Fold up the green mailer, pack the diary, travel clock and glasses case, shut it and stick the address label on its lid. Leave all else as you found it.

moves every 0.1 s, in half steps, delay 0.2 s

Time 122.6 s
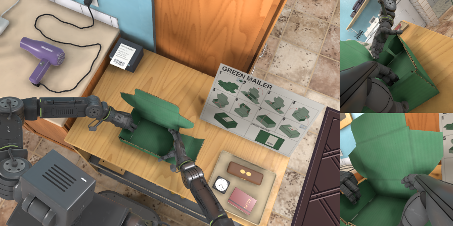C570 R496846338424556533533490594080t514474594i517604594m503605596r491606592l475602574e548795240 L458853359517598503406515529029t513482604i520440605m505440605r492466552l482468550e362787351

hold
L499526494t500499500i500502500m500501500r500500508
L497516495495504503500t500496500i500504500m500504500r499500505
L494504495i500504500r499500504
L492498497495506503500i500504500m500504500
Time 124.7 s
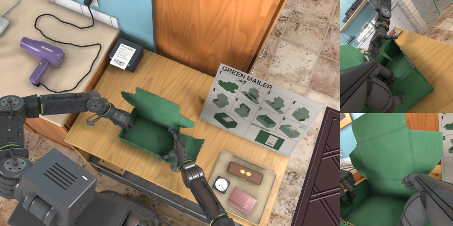C570 R497847339424556533533490594080t515474594i517604594m504605596r492606592l475602574e548796240 L456852359514599498409514539004t513470602i520454604m504453603r492466550l482467545e363787352

hold
Lr500499498l500499499
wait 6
L497512498503500502500
L495520496505500504500
L497528495507500508500
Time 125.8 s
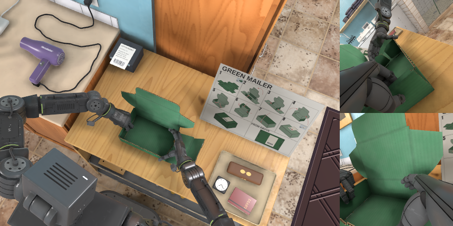C570 R497847339424556533533490594080t515474594i517604594m504605596r492606592l475602574e548796240 L456852359514599498409514539004t513470602i520454604m505453603r492465547l482465543e363786352

L498534496507500511500
L497534498504500511500
hold
hold
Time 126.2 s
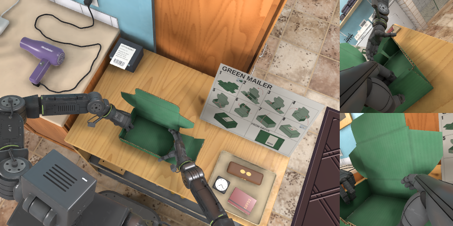C570 R496847338424556533533490594080t515474594i517604594m504605596r491606592l475602574e548795240 L456853359511599502408509539003t513469602i520454604m505453603r492464546l482465543e364786352

hold
R498494506494500501500 L494522498495502496500t503477489i497512494m499511494
R495484509489502504500 L494512498493502489500t501492497i499504498m500504498
R497468510485502506500 L494510498493500489500t500501500i501500500m501500500
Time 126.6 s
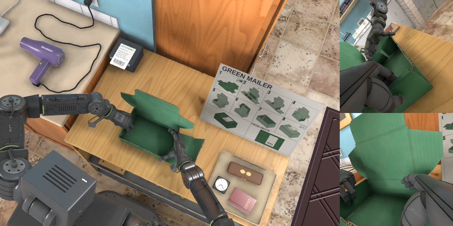C570 R496847338424556533533490594080t515474594i517604594m504605596r491606592l475602574e548795240 L456853359510599503408508539003t513469602i520454604m505453603r492464546l482465543e364786353

R499450507482500506500t499499499 Li501499500m502499500
R507424501481498505500 L496510499t501501500i500498500m501498500
R515408494482494504500 L497502498t501501500i500497500m500498500
R524426489491486493500 L497462498t500505501i500493501m500494501r500501501l500500501e493476509
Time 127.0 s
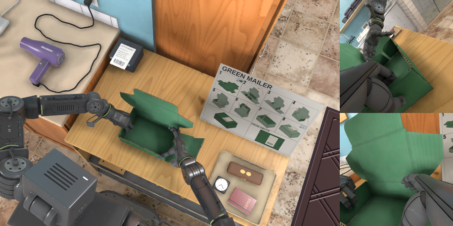C570 R496841340422556528534499594080t512474594i517604594m504605596r490605593l475601574e548796239 L456853359515599500409513539008t512472602i520453604m505452603r492464546l482465543e362787351

R531458484504476482500 L500422497497498500500t500513502i500487501m500488502r500503503l501502502
R537482479513470474500 L513418493498486503500t500517502i500483501m500483502r500501505l501501504
R541492477517466472500 L526448483497472508500t500512501i500487500r500501504l500501503
R541494477517466472500 L538478474497462510500i500492500m500492500r500499504
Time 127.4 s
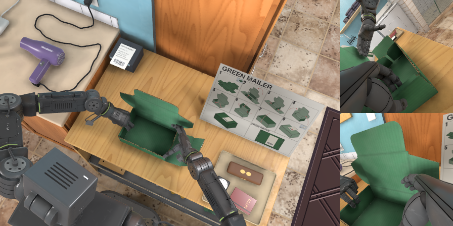C570 R501830338423561519526502597080t512474594i517604594m504605596r489605593l475601574e554786239 L455845359515599500409514538026t513481604i520442605m505443605r492466548l482466544e361784352

R540496478517464472500 L545488472497458510500t500502500r500500503l500500501
R540496478517466472500 L547492473497456510500r500500503l500500501
R540498478516466470500 L544496476495456509500l500500501
R539498477516466470500 L543514478498454509500r500500502l500500501
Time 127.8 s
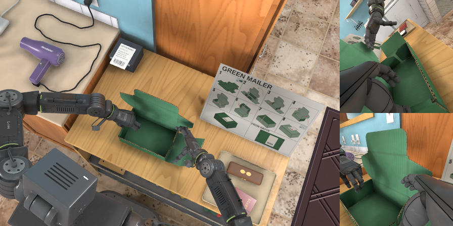C570 R508830334431571511505490599080t512474594i517604594m504605596r489605593l475601574e556781237 L461841356508600500402508518045t513490604i520432605m505432605r492466553l482467547e363781355

R540496475516466470500 L540536481498456509500r500500501l501500501
R540496475518464471500 L536556483499458507500l501500502
R540498475518464471500 L530570488499464507500
R539498477517466472500 L519582489e536550477
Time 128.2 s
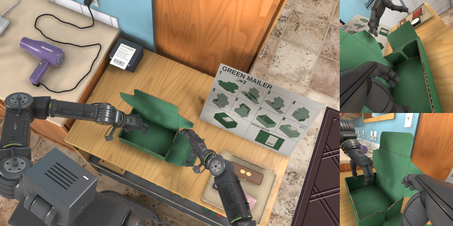C570 R516830330443582505483482597080t512474594i517604594m504605596r489605593l475601574e556779235 L469844352502600500400502492046t513490604i520431605m505432605r492466555l482467548e370786354

R536498477514468473500 L509590495500488503500e526542477
R525498484511478480500 L500580497e518530481
L497562498
L496534499
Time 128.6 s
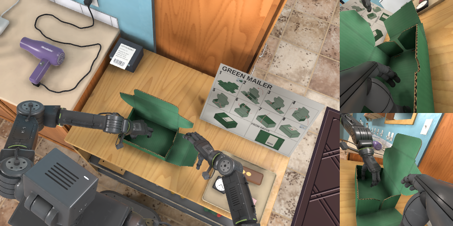C570 R523830326456590504461477589080t512474594i517604594m504605596r489605593l475601574e556778233 L472858351499600500402499479046t513490604i520431605m505432605r492466555l482467550e376795351

L494520498
hold
R500500503 Lm501499501
hold
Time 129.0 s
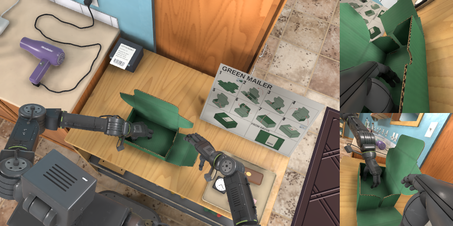C570 R524829325458591504458477588080t512474594i517604594m504605596r489605593l475601574e557777233 L473861351500600500402500479046t512490604i520432605m505432605r492466555l482467550e378797349

Li500498501
hold
Lt500499501
R496498499 Lm501498502
Li500497500m501497501
hold
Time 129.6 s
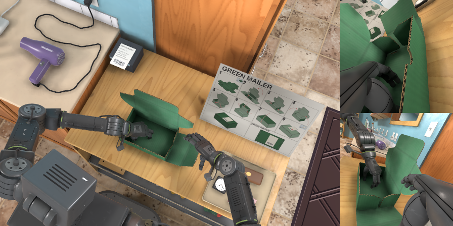C570 R524829325458591504458477588080t512474594i517604594m504605596r489605593l475601574e557777233 L473861351500600500402501479046t512490604i520433605m505432605r492466555l482467550e378798349

hold
Li500497500m500497501
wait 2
Rt500501501 Li500496500
Rt500504503i501496504m500498502r500493503l500499501
Rt501508506i502491507m501493505r500464505l501482512 Li500496501
Rt500512508i502489508m501488508r501436485l504452511 Lt501500500m501496502
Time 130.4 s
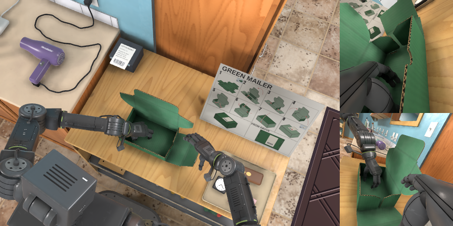C570 R523829325458591504458477588080t512474594i517604595m504605596r489605593l475601574e557777233 L473861351500600500402500479046t512490605i520432605m505432605r492466555l482467550e378797349

Rt502512506i501488506m502488507r502441465l507436487
Rt500508504i501492504r502468461l505453465
Rm501496502l503480468 Li500498500
Rm500498501r501499491l500498483
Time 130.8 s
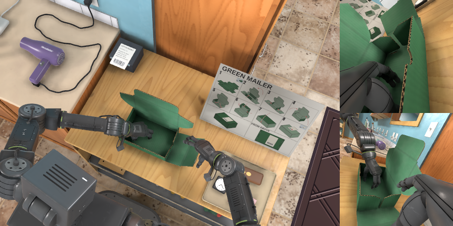C570 R523829325458591504458477588080t513487602i519591603m505592604r491537572l481541577e557777233 L473861351501600500402501479046t513490605i520431606m505432605r492466555l482467550e378797349

Rr500499497l500500494 Lm500496501
R511504496504494495500t500510501i500495501m500493500
R530510488513484487500i500489501m500488500r500500499 Lm500495501
R549518480522474479500t500508501i500489500m500489500
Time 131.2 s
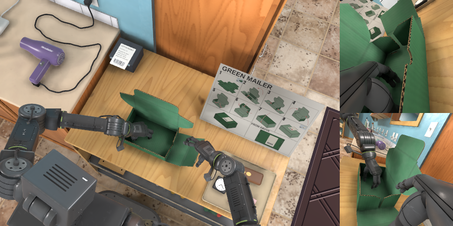C570 R523829325458591504458477588080t513489603i520589604m505589605r492534556l482533551e557777233 L473861351501600500402501479046t512490604i520431606m505432605r492466555l482467550e377798349

R559522477527470475500t500505500i500496500m500495500
R563524476527468473500t500505500
R563524476527468473500t500513501i500496501m500495500r500500498l501500499 Li501499500
R563522476527468473500t500504500i500497500m500498500r500500499l501500500
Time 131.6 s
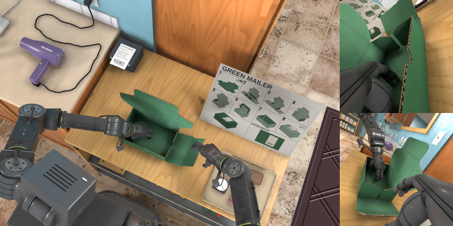C570 R532832322468594510443472578065t513500604i520578605m505578605r492534556l482533550e556777231 L473861351500600500402501479046t512490604i520431606m505432605r492466555l482467550e377798349

R561524474528468474500t500498500i500499500r500500501
R550520478523474477500m500502500r500500501 Lm500495501
R531512486m500501500 Lm500494501
hold
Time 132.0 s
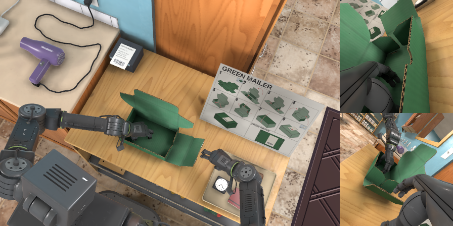C570 R543836318480596520426471560058t513505605i520576606m505576605r492534555l483533550e556777229 L473861351500600500402500479046t513490604i520431605m505432605r492466555l482467550e378798349

Rt500499500
hold
Li500500499
R498504503
R492530507
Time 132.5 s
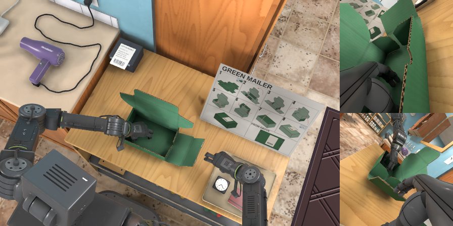C570 R546837317483596523422472556062t513502605i520577606m505576605r492534556l483533550e556777229 L473861351500600500402500479046t513490604i520431605m505432605r492466555l482467550e378798349

R487560513500498500500 Li500500501
R486584512
R488588508 Lm501494502
R492564504 Li500501500
